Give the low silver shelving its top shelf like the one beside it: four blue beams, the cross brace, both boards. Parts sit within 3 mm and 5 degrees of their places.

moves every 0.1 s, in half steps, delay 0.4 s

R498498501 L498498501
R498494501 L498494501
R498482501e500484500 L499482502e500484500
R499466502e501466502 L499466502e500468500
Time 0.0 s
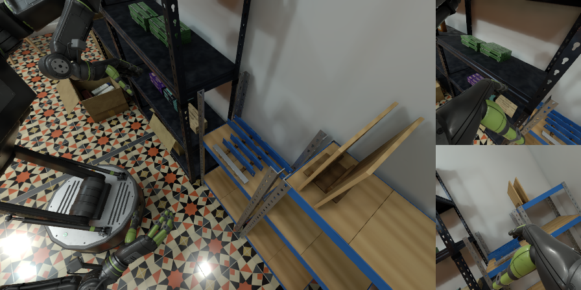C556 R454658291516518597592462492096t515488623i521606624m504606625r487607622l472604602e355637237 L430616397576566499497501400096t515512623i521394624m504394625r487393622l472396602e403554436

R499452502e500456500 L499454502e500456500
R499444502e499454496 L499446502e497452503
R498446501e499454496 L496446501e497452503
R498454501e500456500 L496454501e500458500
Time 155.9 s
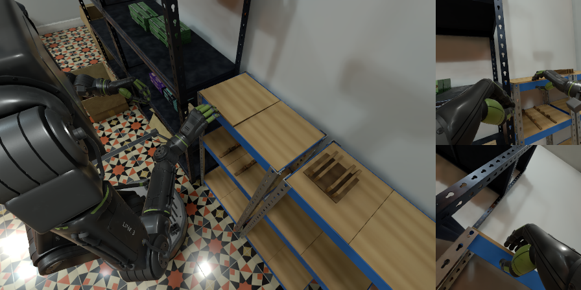C556 R497633375564535568523406526027t515526624i521567626m504568625r488568621l472570609e464628260 L436635392576559472436561454000t515458623i521449626m504451625r488449622l472447610e314598390

R507500504
hold
R499498498
R496496495
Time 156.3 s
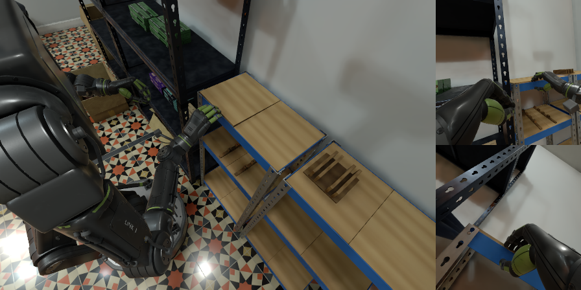C556 R500634376564534569523406525027t515526624i521567626m504567625r488568621l472570609e465628261 L436635392576559472436561454000t515458623i521449626m504451625r488449622l472447610e314598390

R493492491
R489490491
R489492491
R491492492
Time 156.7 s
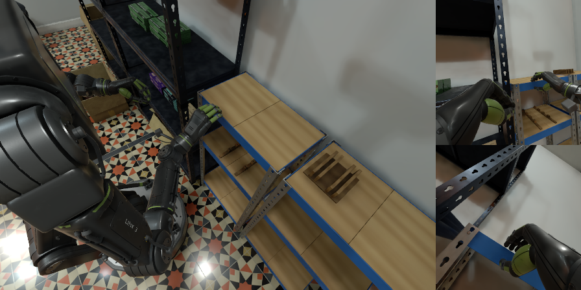C556 R500634377564534569523406525027t515526624i521567626m504567625r488568621l472570609e465628262 L436635392576559472436561454000t515458623i521449626m504451625r488449622l472447610e314598390

R496494495
R499498496
R499500498
hold
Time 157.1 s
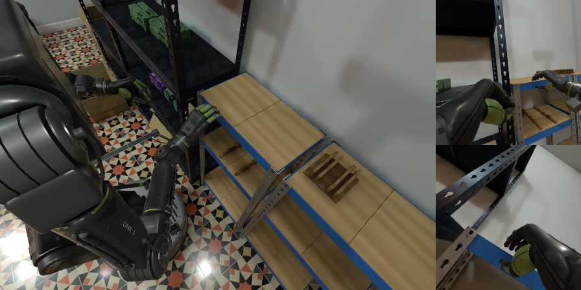C556 R497632375564534569523406525027t515526624i521567626m504567625r488568621l472570609e464628260 L436635392576559472436561454000t515458623i521449626m504451625r488449622l472447610e314598390

hold
R488482487t500489500i500512500m500512500r500511500l500512500e501496487
R476462474500498500500t500488500i500513500m500513500r500512500l500513500
R473444458501492498500t500490500r500510500
R479434450503486497500
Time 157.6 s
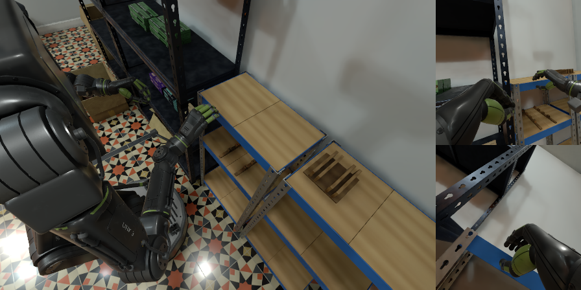C556 R497632374564534569523406525027t515526624i521567626m504567625r488568621l472570609e463628259 L436635392576559472436561454000t515458623i521449626m504451625r488449622l472447610e314598390

R485438454503484497500
R490452465501488498500
R493468477502492499500
R496480485502494499500
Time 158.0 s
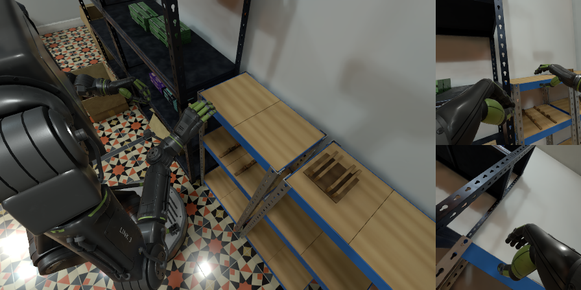C556 R492625369563534570522406525049t515515625i521579626m504579625r488580621l472582609e463625253 L436635392576559472436561454000t515458623i521449626m504451625r488449622l472447610e314598390

R500488492
R501492496
hold
hold
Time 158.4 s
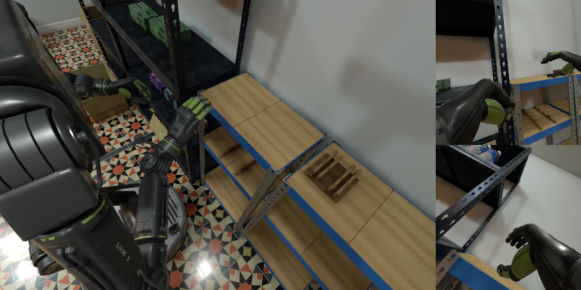C556 R489614361556532576518405526052t515513625i521580626m504580625r488581622l472583609e467619242 L436635392576559472436561454000t515458623i521449626m504451625r488449622l472447610e314598390

hold
hold
hold
hold
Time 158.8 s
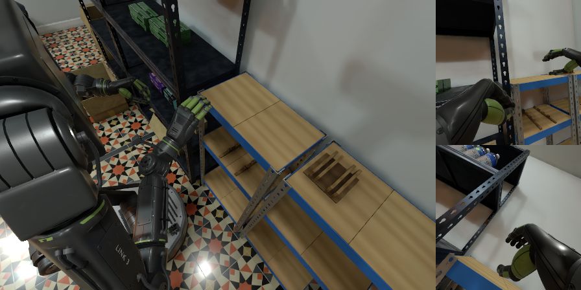C556 R489612360555531577517405526052t515513625i521580626m504580625r488581622l472583609e468617240 L436635392576559472436561454000t515458623i521449626m504451625r488449622l472447610e314598390

hold
hold
hold
hold
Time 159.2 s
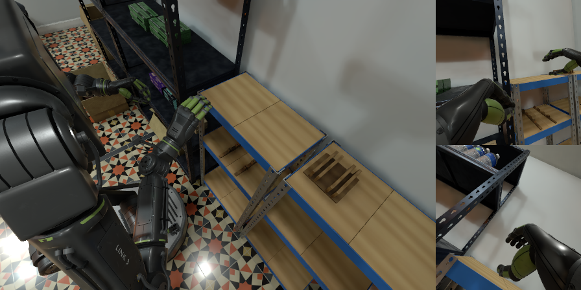C556 R489612360556531577517405526052t515513625i521580626m504580625r488581622l472583609e468617240 L436635392576559472436561454000t515458623i521449626m504451625r488449622l472447610e314598390

hold
hold
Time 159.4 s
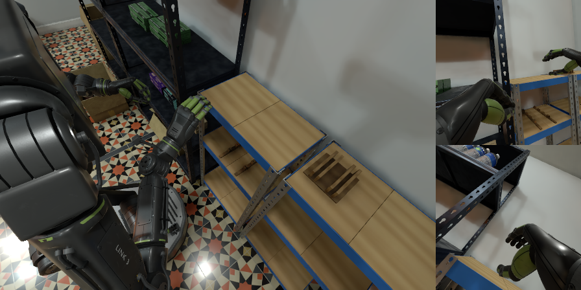C556 R489612360556531577517405526052t515513625i521580626m504580625r488581622l472583609e468617240 L436635392576559472436561454000t515458623i521449626m504451625r488449622l472447610e314598390

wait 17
Li500503499
done
